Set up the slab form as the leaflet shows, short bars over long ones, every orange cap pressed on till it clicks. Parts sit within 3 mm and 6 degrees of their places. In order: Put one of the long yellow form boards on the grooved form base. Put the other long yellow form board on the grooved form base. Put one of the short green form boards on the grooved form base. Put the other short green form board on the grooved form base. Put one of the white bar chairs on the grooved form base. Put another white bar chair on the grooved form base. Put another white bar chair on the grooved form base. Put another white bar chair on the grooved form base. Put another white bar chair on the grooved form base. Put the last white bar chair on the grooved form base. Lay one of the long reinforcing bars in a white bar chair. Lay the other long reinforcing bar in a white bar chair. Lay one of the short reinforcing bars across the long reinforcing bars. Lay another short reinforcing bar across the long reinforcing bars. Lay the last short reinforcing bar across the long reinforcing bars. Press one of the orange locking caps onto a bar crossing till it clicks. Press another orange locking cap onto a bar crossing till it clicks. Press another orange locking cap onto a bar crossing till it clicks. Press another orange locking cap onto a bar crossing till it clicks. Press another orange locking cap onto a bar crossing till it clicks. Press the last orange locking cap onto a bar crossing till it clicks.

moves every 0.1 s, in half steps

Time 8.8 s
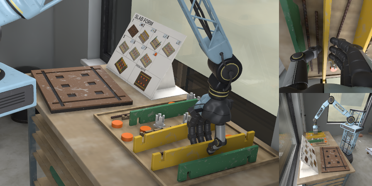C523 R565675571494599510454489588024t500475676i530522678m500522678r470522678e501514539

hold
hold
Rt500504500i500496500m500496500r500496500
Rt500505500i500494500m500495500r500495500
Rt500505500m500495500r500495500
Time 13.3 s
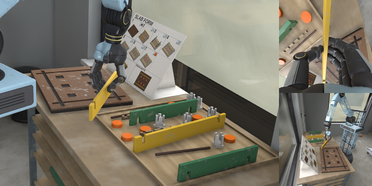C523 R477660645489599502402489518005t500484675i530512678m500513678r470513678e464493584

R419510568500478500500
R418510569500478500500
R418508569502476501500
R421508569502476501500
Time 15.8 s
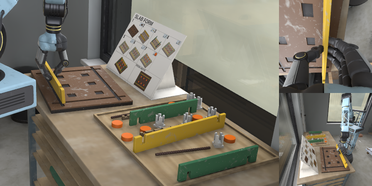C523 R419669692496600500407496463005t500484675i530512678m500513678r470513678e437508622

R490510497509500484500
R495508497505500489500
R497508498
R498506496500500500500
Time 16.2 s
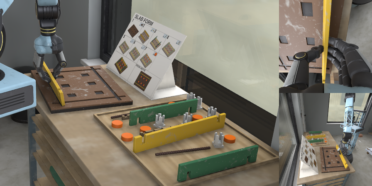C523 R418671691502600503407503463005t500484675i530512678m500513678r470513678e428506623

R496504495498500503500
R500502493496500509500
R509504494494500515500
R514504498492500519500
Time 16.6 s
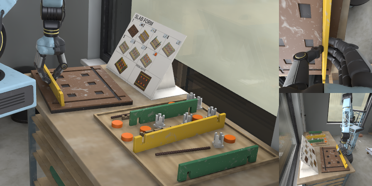C523 R418672690494600499407495463005t500484675i530512678m500513678r470513678e435509623

R512506504490500517500
R507508505
R502508504496500502500
R499502502t500532482i500480491
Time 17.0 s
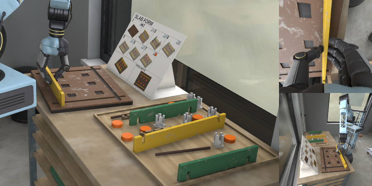C523 R419673691489599495408488463005t500484675i530512678m500513678r470513678e443514623

R500500503500500500500
R502500501502500501500
hold
hold
Rt500517492i500490496m500490496r500490496
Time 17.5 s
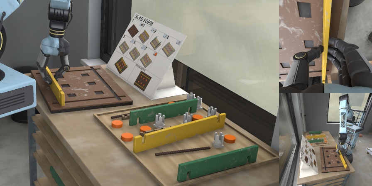C523 R419673691488599495408487463005t500484675i530512678m500513678r470513678e443514623

Rt500501500i500499500m500499500r500499500
R500498500t500499500i500501500m500501500r500501500
hold
R500498500t500500499i500501499m500501499r500501499
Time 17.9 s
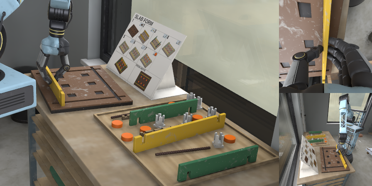C523 R419673691488599495408488463010t500481676i530514678m500514678r470515678e443514623

R500496500t500500499
R500494500t500496500i500505500m500505500r500505500
R500492500t500492500i500508500m500508500r500508500
R500476500
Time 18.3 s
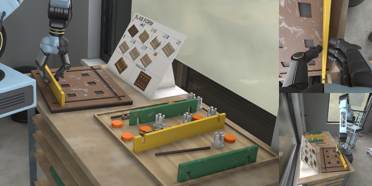C523 R419671691488599495408488463020t500477675i530520678m500520678r470520678e443513622

R502454497t500496500
R512438487500504500500t500500501
R525436471500510500500t500501500
R549458449500518500500t500501500
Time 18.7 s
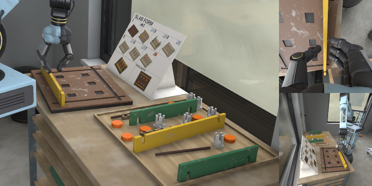C523 R423659687489599497406488468025t500475676i530523678m500523678r470523678e444504615

R568484428499526502500
R577498420499528502500
R577500420500528500500e522470449
R575500419498528499500
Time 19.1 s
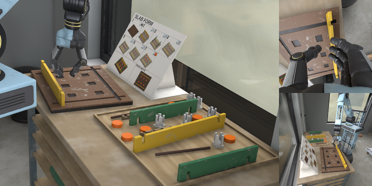C523 R440658670488599499401488488025t500475676i530523678m500523678r470523678e449497603

R577500420498530499500
R579500421500528500500
R577500420499528502500
R577498420497528500500
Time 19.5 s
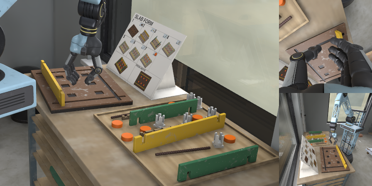C523 R457658653488599501401488510025t500475676i530523678m500523678r470523678e456492591

R576498421498528499500
R574500420500528500500
R574500420500528500500
R579498421498528499500
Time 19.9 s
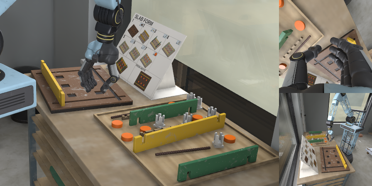C523 R473658636488599504406488531025t500475676i530523678m500523678r470523678e462489579

R577498420498528499500e515490454
R576498421500528500500
R576500421500530500500
R577500420498530499500
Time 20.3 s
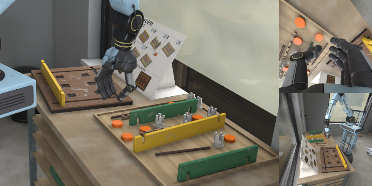C523 R490657619489599506415488551025t500475676i530523678m500523678r470523678e466487568

R574500420498528499500
R574498420500528500500
R577498420500528500500
R577498420498528499500
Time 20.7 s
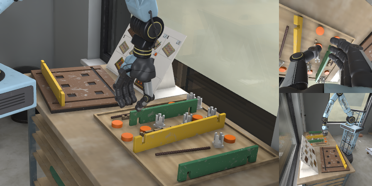C523 R507657602491599508428488568025t500475676i530523678m500523678r470523678e472487556

R575500423498528499500
R570500427498526499500
R562500434500524500500
R548498451501518498500
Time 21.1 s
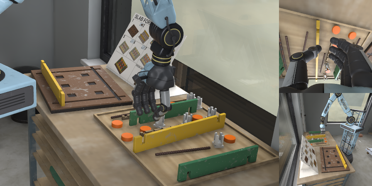C523 R522657587493599510442488581025t500475676i530523678m500523678r470523678e476489547

R530498468498512499500e505502493
R516500484498506499500e499500504
hold
R501500498
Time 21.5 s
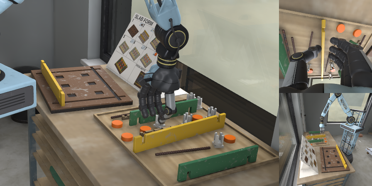C523 R525657584494599510445488583025t500475676i530523678m500523678r470523678e477489546

hold
hold
hold
hold
R513506509
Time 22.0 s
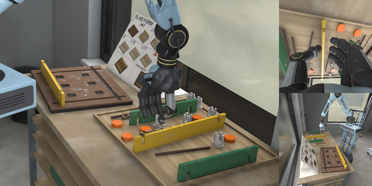C523 R525657584494599509445489583025t500475676i530523678m500523678r470523678e477489546

R529512518
R543518526
R551520532
R555522537
